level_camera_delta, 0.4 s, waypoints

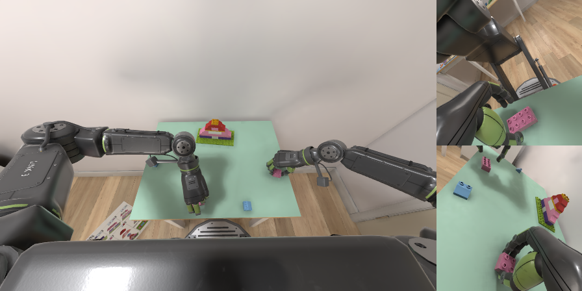R 251 577 263, 1 100 0, -95 1 31, 26, tips 15 24 124, 23 65 126, 6 65 125, -10 41 57, -22 42 51. L -88 542 142, 0 100 -1, -25 1 97, 54, tips 15 -12 124, 24 -81 125, 6 -81 125, -10 -40 66, -22 -39 59. Base. Head -1 55. Camera 1347, 0 82 57, 100 0 0

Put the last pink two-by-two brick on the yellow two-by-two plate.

R468446525500518500485t502526492i498485496m499488496r500500500l501499501 L500500500t500500500i500499500m500500500r500500500l501500499 B500500500 E499499
